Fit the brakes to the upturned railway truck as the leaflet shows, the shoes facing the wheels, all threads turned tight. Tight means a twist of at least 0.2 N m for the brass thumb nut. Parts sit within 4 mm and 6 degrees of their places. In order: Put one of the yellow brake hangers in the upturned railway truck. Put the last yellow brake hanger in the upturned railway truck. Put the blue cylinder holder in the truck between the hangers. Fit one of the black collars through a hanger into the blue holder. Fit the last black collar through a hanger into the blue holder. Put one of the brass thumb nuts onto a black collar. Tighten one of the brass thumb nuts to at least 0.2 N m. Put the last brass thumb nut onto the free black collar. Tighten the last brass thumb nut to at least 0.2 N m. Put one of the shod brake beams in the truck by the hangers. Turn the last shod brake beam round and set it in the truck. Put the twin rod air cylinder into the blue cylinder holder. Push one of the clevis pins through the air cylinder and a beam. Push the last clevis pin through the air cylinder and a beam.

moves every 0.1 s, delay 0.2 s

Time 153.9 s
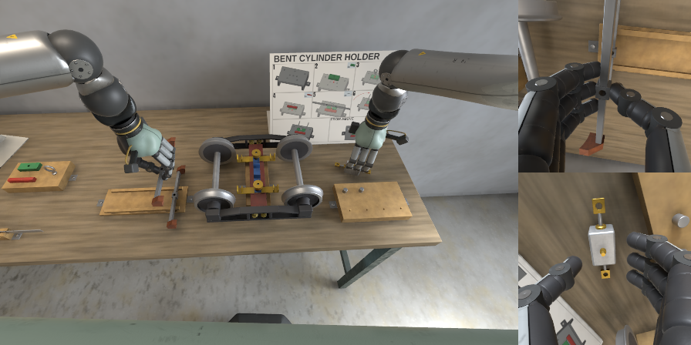C555 R577653372499600496471496404048t500466645i523531647m500532647r477531646e600546311 L439628345511599501401511496009t500512644i523489646m500486646r477489646e379537296 E501554

L561497506e548500532
L560498506e550501529
L560498506e553501526
L560498507e554501522
L560499507e555501518
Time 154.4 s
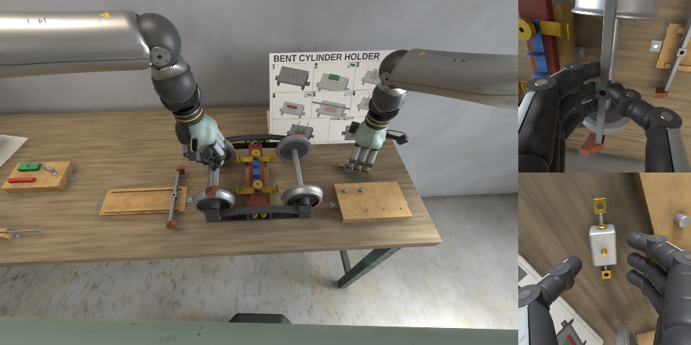C555 R577653372499600496471496404048t500466645i523531647m500532647r477531646e600546311 L472625349511599501401511496009t500512644i523489646m500486646r477489646e403534312 E501554

L559500507
L557504506
L542517504
L525529502
L508528501
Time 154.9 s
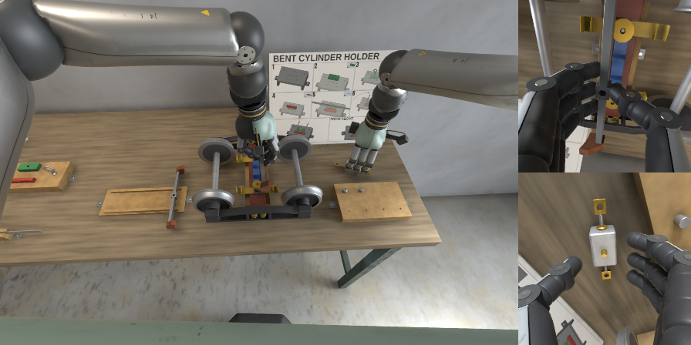C555 R577653372499600496471496404048t500466645i523531647m500532647r477531646e599546311 L504627354511599501401511496009t500512644i523489646m500486646r477489646e432535321 E501554

L500519500
L497509499
L498502498500500500500t500477488
hold
hold
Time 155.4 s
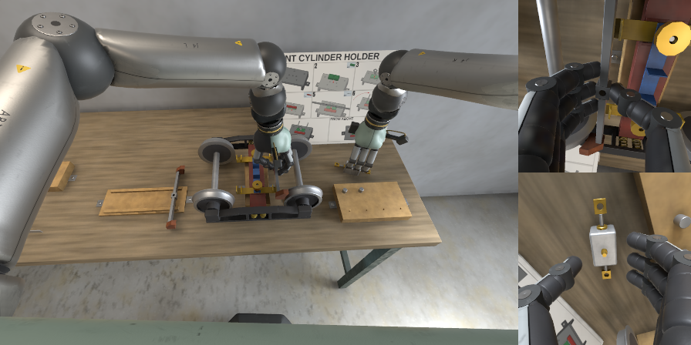C555 R577653372499600496471496404048t500466645i523531647m500532647r477531646e599546311 L511639354511599501401511496009t500512644i523489646m500486646r477489646e439543323 E501554

hold
hold
L497498498
L497498498
hold
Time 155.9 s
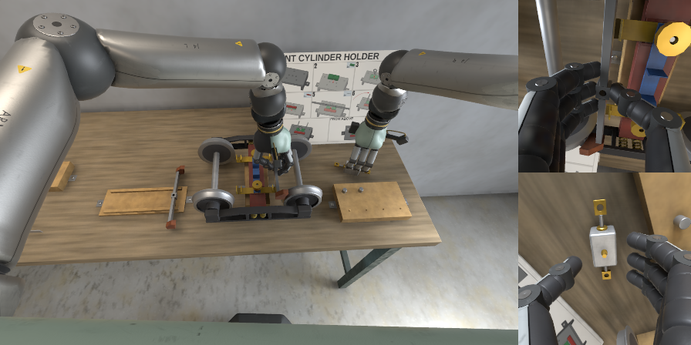C555 R577653372499600496471496404048t500466645i523531647m500532647r477531646e599546311 L511639355511599501401511496009t500513644i523489646m500486646r477489646e439543323 E501554

hold
hold
L497500498501500498500
L496503498501500495500
L497504499
L498504499
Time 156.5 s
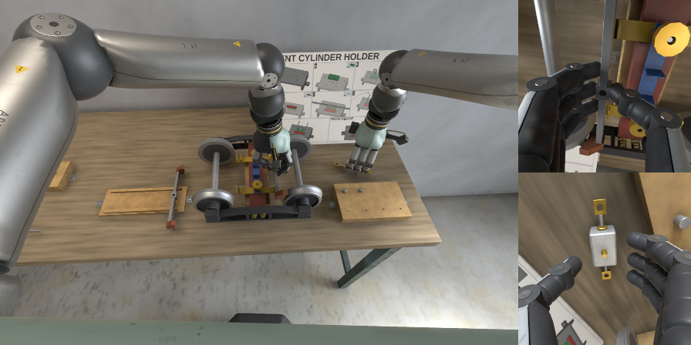C555 R577653372499600496471496404048t500466645i523531647m500532647r477531646e599546311 L510639354512599501401512496009t500513644i523489646m500486646r477489646e438543323 E501554

L499504499
L500504498
L499504498
L499504499
L498503499
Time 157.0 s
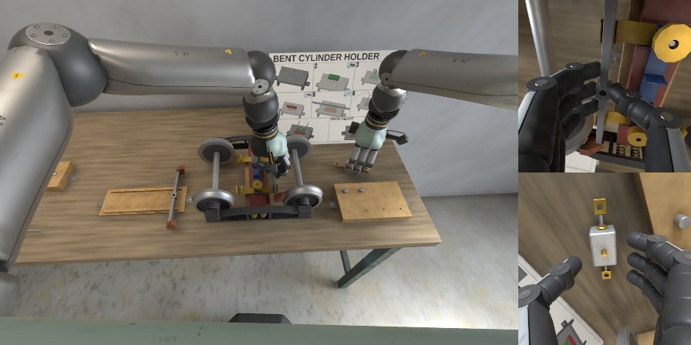C555 R577653372499600496471496404048t500466645i523531647m500532647r477531646e599546311 L510642354515599502401515496009t500513644i523489646m500486646r477489646e435546323 E501554

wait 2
L499500498t500485493i500508496m500511495r500509496
Lt500496498i500502499m500503499r500502499
Lt500501500i500499500m500499500r500499500
hold
Li500499500m500499500r500499500
Lt500501500i500499500
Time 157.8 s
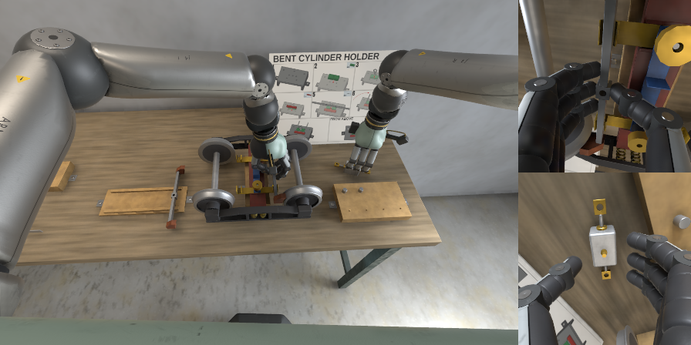C555 R577653372499600496471496404048t500466645i523531647m500532647r477531646e599546311 L510644354515599502401515496013t500515644i523487646m500484647r477487646e436547323 E501554

Lt500504500i500496500m500497500r500496500
Lt500509500i500492500m500493500r500492500
Lt500509500m500494500
Lt500505501m500497500
Lr500497500
Li500499500
L499496499e502496500
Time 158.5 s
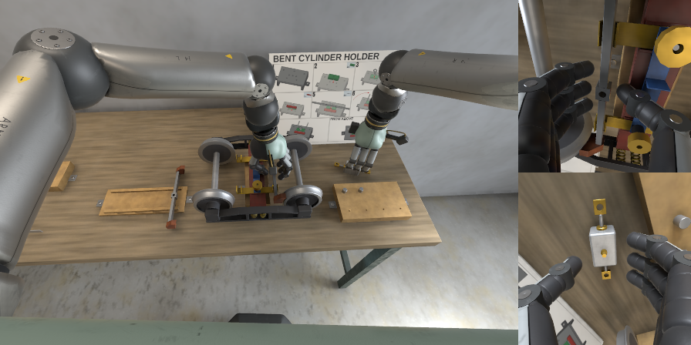C555 R577653372499600496471496404048t500466645i523531647m500532647r477531646e599546311 L510644354515599502401515496027t500523644i523480646m500478647r477480646e436547323 E501554

L499488499e500491500
L495480498t500503500i500497500m500498500r500498500e494489499
L482477497e482485497
L467480494r500498500e470488495
L452487492e459492492
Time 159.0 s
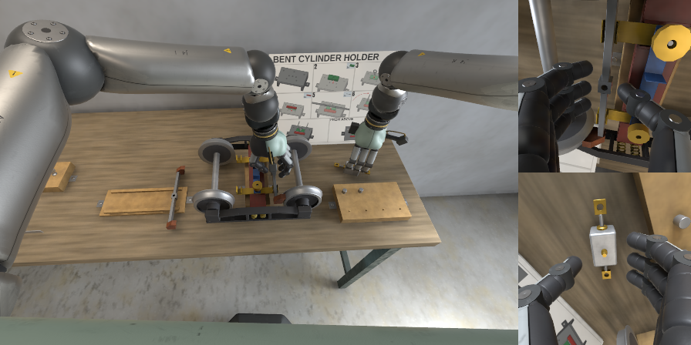C555 R577654372499600496471496404048t500466645i523531647m500532647r477531646e599547311 L509640354516599502401516496028t500523645i523479646m500478647r477478646e434544323 E501554

L442496491500500501500e453497489
L438500490e451498485
L440500490499500501500e453497482
L440500490499500502500
L440499490
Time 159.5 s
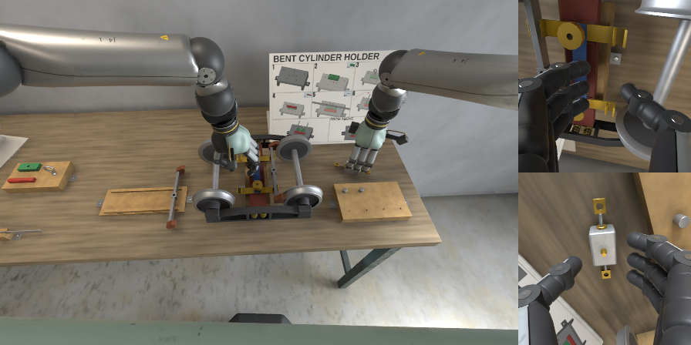C555 R577653372499600496471496404048t500466645i523531647m500532647r477531646e600546311 L484635351515599502401515496032t500526645i523476646m500476647r477476646e411539317 E501554

L439499490
L440502490500500501500e463500473
L443511490
L451521492499499501500
L467533494
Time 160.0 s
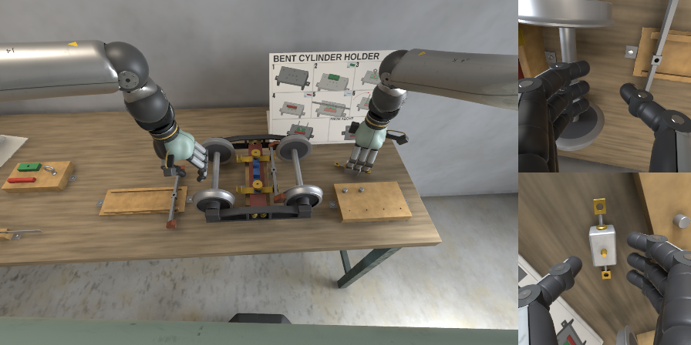C555 R577653372499600496471496404048t500466645i523531647m500532647r477531646e600546311 L451635346513599502401513496032t500526645i523476646m500476647r477476646e386538303 E501554

L484537497500500502500
L495530499
L499519499
L500507499
hold
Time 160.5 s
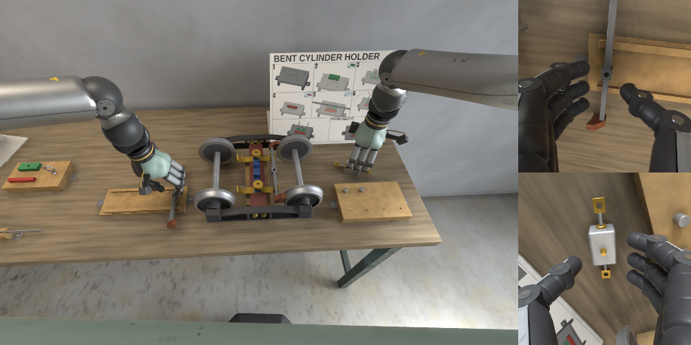C555 R577653372499600496471496404048t500466645i523531647m500532647r477531646e600546311 L436651344511599501401511495032t500526645i523476646m500476647r477476646e380546297 E501554

hold
L501499499
hold
hold
L502499499
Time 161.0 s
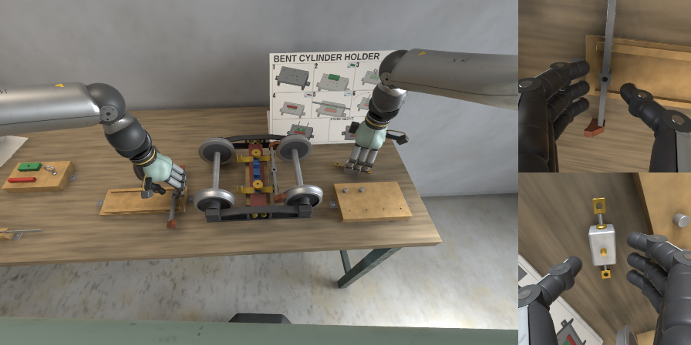C555 R577653372499600496471496404048t500466645i523531647m500532647r477531646e600546311 L436653344511599501401511495032t500526645i523476646m500476647r477476646e380548297 E501554

L503499499
hold
hold
hold
L499507499e502502503
L499515499500501499500t500498500i500501500m500502500r500501500e506504505
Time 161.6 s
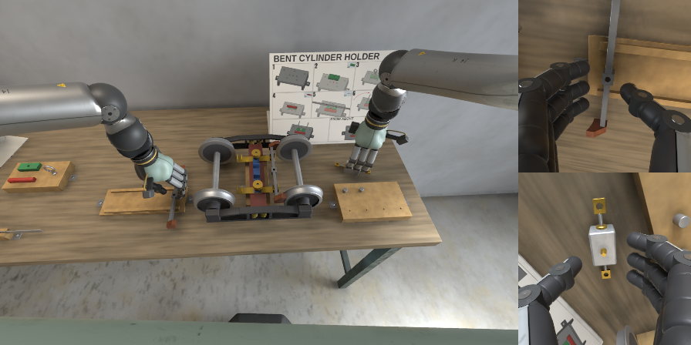C555 R577653372499600496471496404048t500466645i523531647m500532647r477531646e600546311 L437653344511599501401511495032t500526645i523476646m500476647r477476646e380548298 E501554

L499516499t500495500i500504500m500505500r500505500e504507504
L500514499t500495500m500505500
L500508499t500495500i500504500m500505500r500505500
L500502499t500495500i500504500m500506500r500505500
Lt500495500i500504500m500505500r500505500
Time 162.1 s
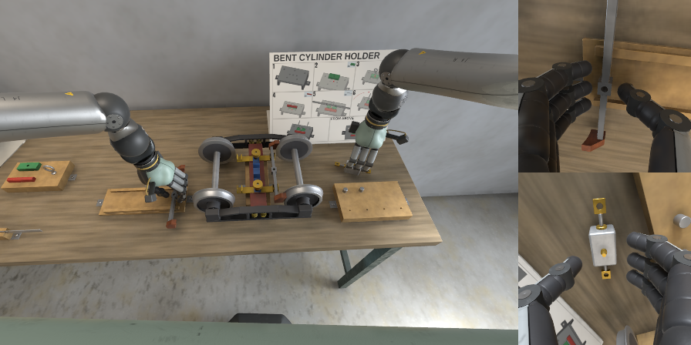C555 R577653372499600496471496404048t500466645i523531647m500532647r477531646e600546311 L437659344512599501401512496025t500522645i523479646m500480647r477480646e381550299 E501554

Lt500495500i500504500m500506500r500505500
Lt500495500i500504500m500506500r500505500
Lt500495500i500504500m500501500r500505500
Lt500500499i500504500m500500499r500504500
Lt500500499i500504500
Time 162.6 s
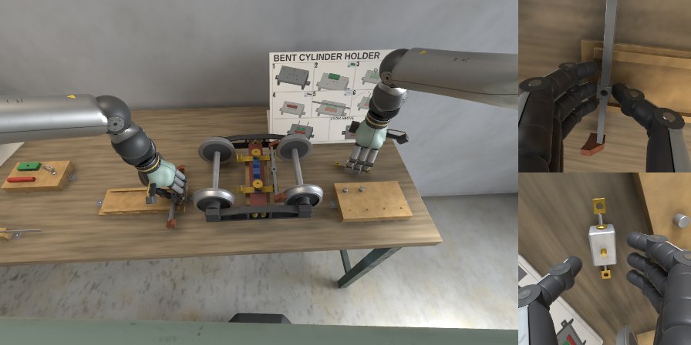C555 R577652372499600496471496404048t500466645i523531647m500532647r477531646e600546311 L437660344512599501401512496012t500516645i523484646m500486647r477486647e381550299 E501554

Lt500493497i500502499m500506498r500502499
Lt500482492i500506497m500512496r500508496
Lt500473486i500511495m500517494r500513494
L499499499t500472485i500512495m500518493r500514494
Lt500474486r500514494
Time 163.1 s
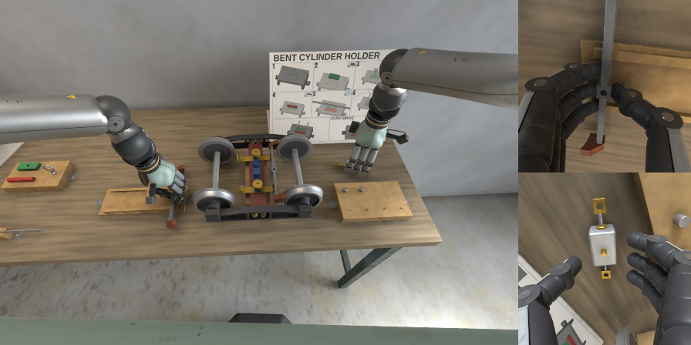C555 R577653372499600496471496404048t500466645i523531647m500532647r477531646e600546311 L437660344512599501401512496009t500514644i523489646m500486647r477490646e381550299 E501554

hold
Lt500476487
Lm500517493r500513494
L500494499t500477488i500511495
L500485499
L502470500500502500500
L504456499500505500500
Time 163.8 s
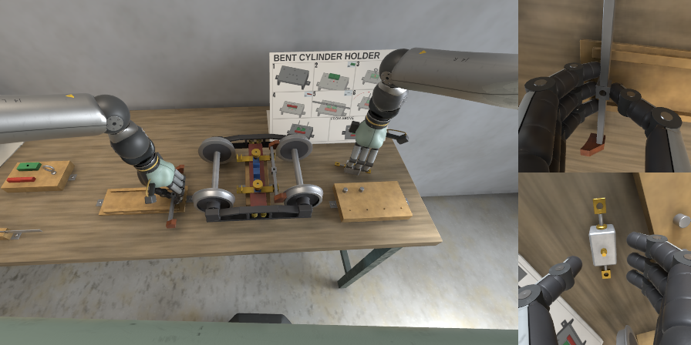C555 R577653372499600496471496404048t500466645i523531647m500532647r477531646e600546311 L436659343512599501401512496009t500513644i523489646m500486647r477490646e381550299 E501554

L510447500500515500500e504473501
L517444502500528500500e513468508
L523451504500538500500e521470514
L526463505500545501500e527474518
L528474505500549501500e533478521
